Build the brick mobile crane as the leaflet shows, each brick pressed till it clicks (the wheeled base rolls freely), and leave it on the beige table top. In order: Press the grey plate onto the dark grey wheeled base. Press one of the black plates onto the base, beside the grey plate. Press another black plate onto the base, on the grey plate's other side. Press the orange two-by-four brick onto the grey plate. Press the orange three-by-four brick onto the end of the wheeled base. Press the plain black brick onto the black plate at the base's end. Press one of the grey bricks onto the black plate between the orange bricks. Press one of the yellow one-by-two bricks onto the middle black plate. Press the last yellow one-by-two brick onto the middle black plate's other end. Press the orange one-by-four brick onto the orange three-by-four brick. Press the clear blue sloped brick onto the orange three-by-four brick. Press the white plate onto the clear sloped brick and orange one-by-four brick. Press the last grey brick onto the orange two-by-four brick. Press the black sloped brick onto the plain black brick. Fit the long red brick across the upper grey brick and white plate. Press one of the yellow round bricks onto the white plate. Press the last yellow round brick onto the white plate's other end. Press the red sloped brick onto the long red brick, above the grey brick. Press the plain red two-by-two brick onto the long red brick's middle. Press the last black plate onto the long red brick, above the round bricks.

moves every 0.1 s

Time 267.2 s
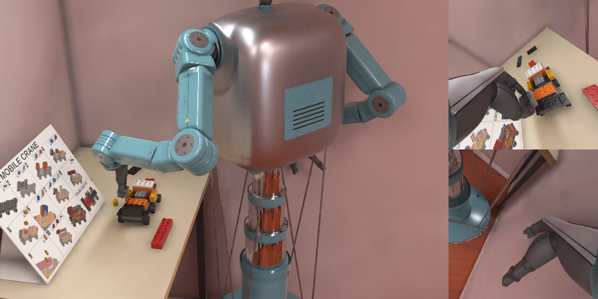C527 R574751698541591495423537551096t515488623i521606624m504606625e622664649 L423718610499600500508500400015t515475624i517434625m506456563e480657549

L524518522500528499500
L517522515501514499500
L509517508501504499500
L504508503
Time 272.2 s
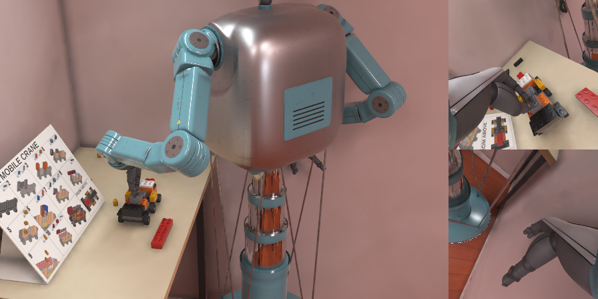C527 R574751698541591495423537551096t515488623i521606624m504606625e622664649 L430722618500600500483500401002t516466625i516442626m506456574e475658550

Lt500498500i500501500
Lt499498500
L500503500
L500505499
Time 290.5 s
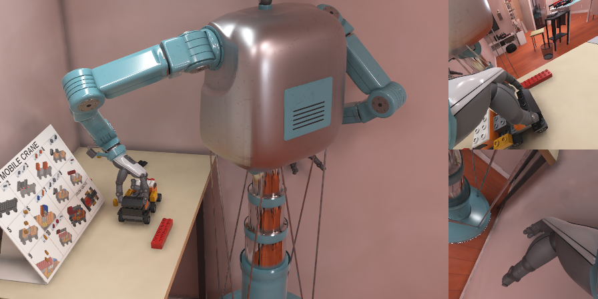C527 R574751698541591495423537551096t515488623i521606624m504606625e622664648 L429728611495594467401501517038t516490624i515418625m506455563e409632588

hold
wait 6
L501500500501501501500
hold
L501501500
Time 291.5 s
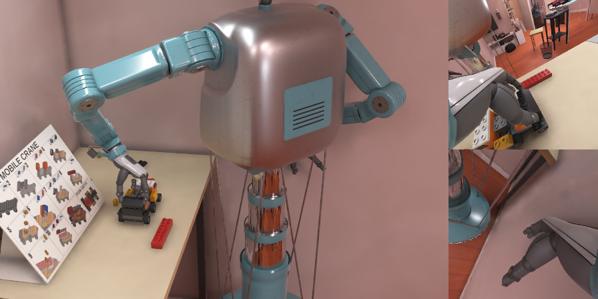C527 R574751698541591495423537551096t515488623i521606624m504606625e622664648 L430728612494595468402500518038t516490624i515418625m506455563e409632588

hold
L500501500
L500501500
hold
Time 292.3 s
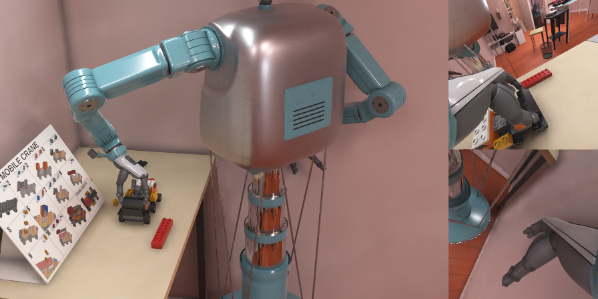C527 R574751698541591495423537551096t515488623i521606624m504606625e622664648 L430728612494595468402500518038t516490624i515418625m506455563e409632588

L499504500
L498507500
L498505500
L499503500
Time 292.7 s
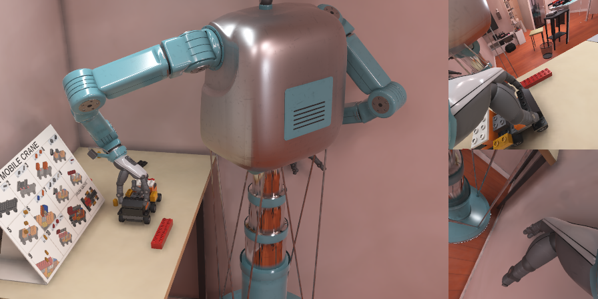C527 R575751698541591495423537551096t515488623i521606624m504606625e622664648 L430729612494594468402500518038t516490624i516418625m506455563e409632589

L499502499
hold
hold
hold
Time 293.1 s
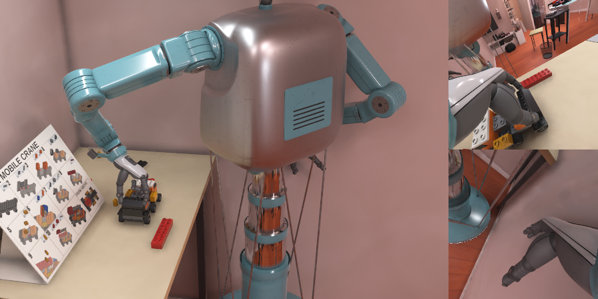C527 R575751698541591495423537551096t515488623i521606624m504606625e622664648 L430729612494594468402500518038t516490624i515418625m506455563e409632588

hold
hold
hold
L500502501t500485499i501515499
L500501502t500499500i500501500
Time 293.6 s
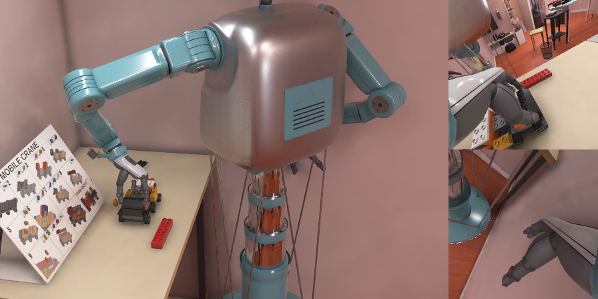C527 R574751698541591495423537551096t515488623i521606624m504606625e622664648 L430729612494594468402500518039t516490624i515418625m506455563e409632588

Lt500501500i500499500
L499500501t500501500i500499500
L500498500t500502500i500499500
L500494500t500503500i500498500
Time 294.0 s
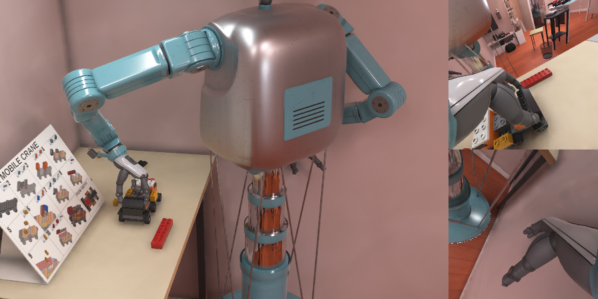C527 R574751698541591495423537551096t515488623i521606624m504606625e622664648 L430728612494595468402500518042t516492624i515415625m506455563e409632588

L500487500t500506500i500493500m500501504
L500481500t499505500i500494500m500502507
L500486500t499503500i500496500m500502508
Lm500500506
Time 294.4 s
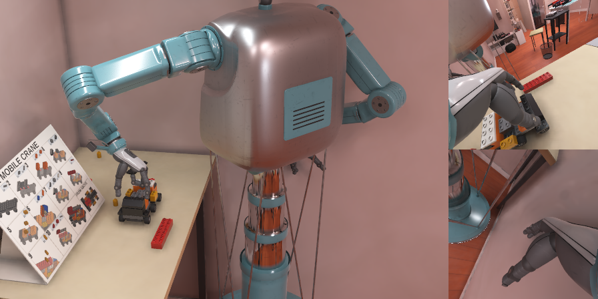C527 R574751698541591495423537551096t515488623i521606624m504606625e622664648 L430723612494595468402500518049t516497625i515409625m506457568e409629585

L500499500m500499504
L500500500t500499500m500499503
hold
L500500500501500500500t500495500i500505500
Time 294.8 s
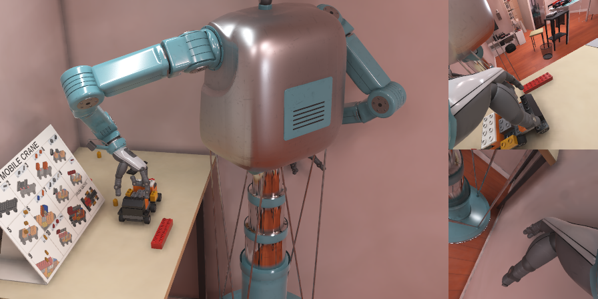C527 R574751698541591495423537551096t515488623i521606624m504606625e622664648 L430722612494595468402500518050t515497625i515409625m506456574e409629585

L500500500503500499500t500490500i500511500
L500500500504500499500t500489500i500512500
L500500499504500499500t500489500i500512500
L500500499504500499500t500490500i500512500
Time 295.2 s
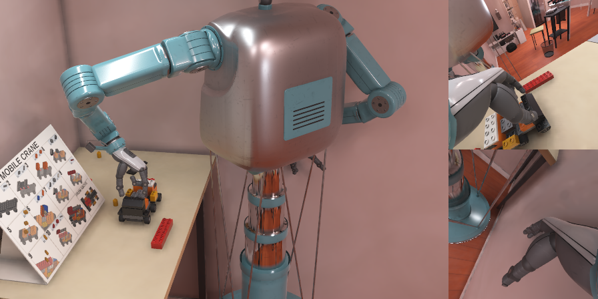C527 R574751698541591495423537551096t515488623i521606624m504606625e622664648 L430722612495596473402500518030t515485625i515423626m506456574e409628584

L500500500504500499500t500491500i500512500
L500500500504500499500t500491500i500512500
L500500499504500499500t500490500i500513500
L500500499504499499500t500489500i500509500
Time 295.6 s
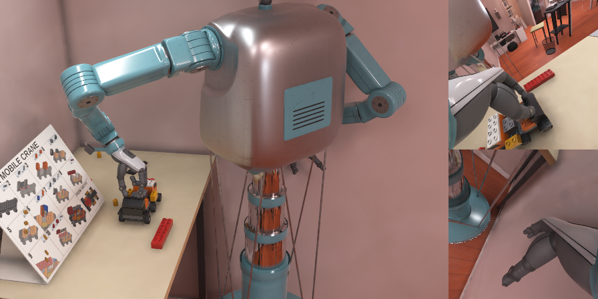C527 R574751698541591495423537551096t515488623i521606624m504606625e622664648 L430722612496598479402500518012t515474625i515438626m507456574e410627581

L500500500504500499500t500489500i501506500
L500500500504500499500t500497499i501505499
L500500500505500499500t501489496i502514495m500500498
L500499499505500499500t500496500i500501500m500500501
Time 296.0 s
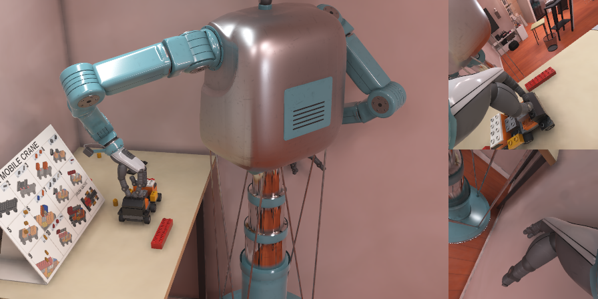C527 R574751698541591495423537551096t515488623i521606624m504606625e622664648 L430722612497599485402500518000t516464623i517449623m507456573e411625579

L500499499504500499500t500492498i501506498m500500499
L499500500504500499500t501486495i502512495m500500497
L499500500504500500500t499501501i499496501m500500501
L500500500504499500500t500496499i500503499m499500500
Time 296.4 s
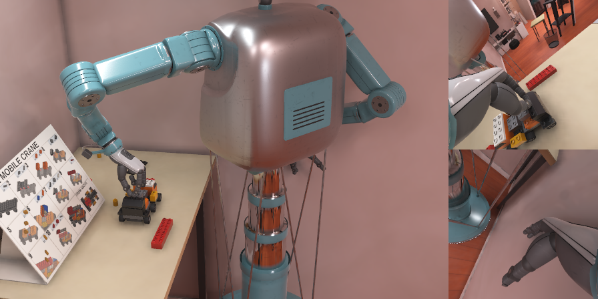C527 R574751698541591495423538551096t515488623i521606624m504606625e622664648 L430722612498600491402499518000t515461623i517448624m507456573e412624577

L500500499504499499500t500503502i499494502m500500503
L500500499504500499500m500500501
L500500499504500499500t500503501
L500500500504500499500
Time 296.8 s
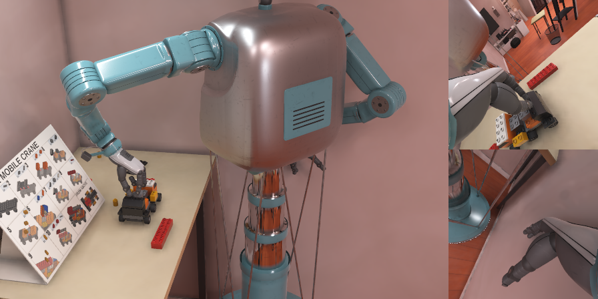C527 R574751698541591495423537551096t515488623i521606624m504606625e622664648 L430722612499600497401500517000t515463624i516444626m506456574e412623575

L500500499504500499500
L500502500503500499500
L500504500
L499507500
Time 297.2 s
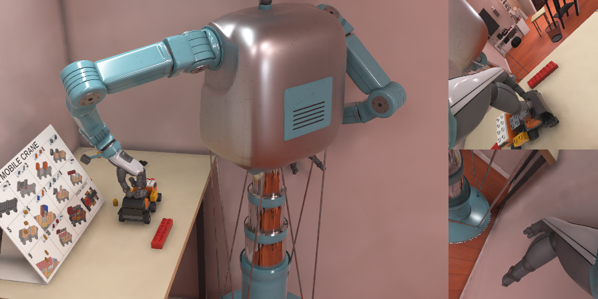C527 R574751698541591495423537551096t515488623i521606624m504606625e622664648 L430723612500600500401500517000t515463624i516444625m506456574e413622575

L498511500
L496515501
L495519501
L494520500t500498500
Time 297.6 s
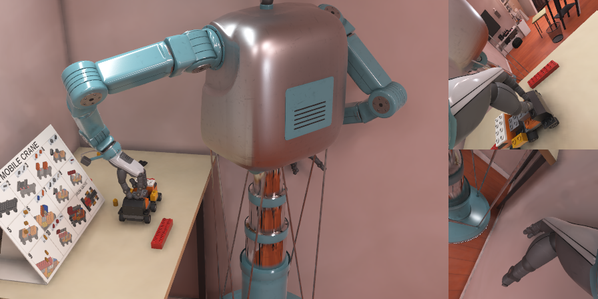C527 R575751698541591495422537551096t515488623i521606624m504606625e622663648 L430724613502600500401502517000t515466625i516445625m506456574e412624576

L493520499501500502500
L494515499t500496499i499497501
L497506498i499497501
L499499499t501496499
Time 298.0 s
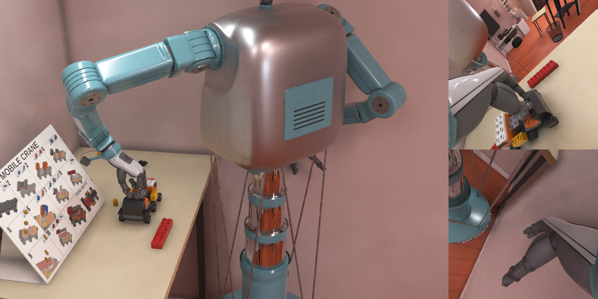C527 R575751698541591495423537551096t515488623i521606624m504606625e622664648 L430724613501600501401501517000t515464625i516444625m506456574e412623575

L500492499i500497501
L497487505t501499500
L492485514t500501500i500501500
L489489517
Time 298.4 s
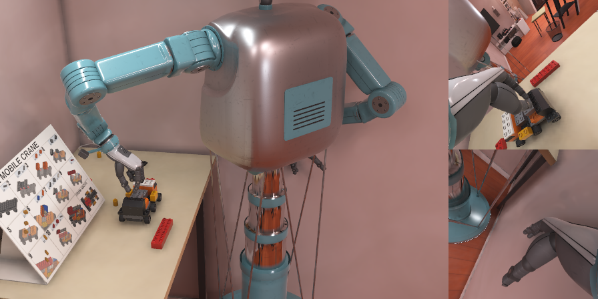C527 R575751698541591495423537551096t515488623i521606624m504606625e622664648 L427719616500600501401500517000t516462624i516442626m506456574e413622574

hold
hold
hold
L500500500
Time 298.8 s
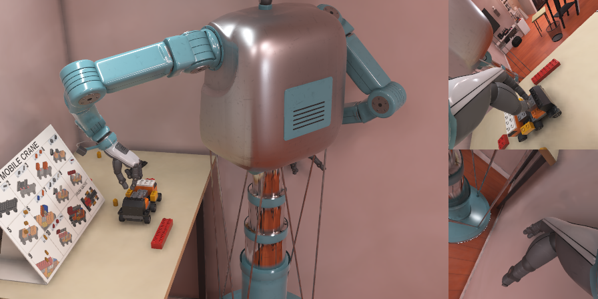C527 R574751698541591495423537551096t515488623i521606624m504606625e622664648 L426719617500600501401500517000t515463624i516443626m506456574e412622575

hold
hold
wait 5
Le502503499
hold
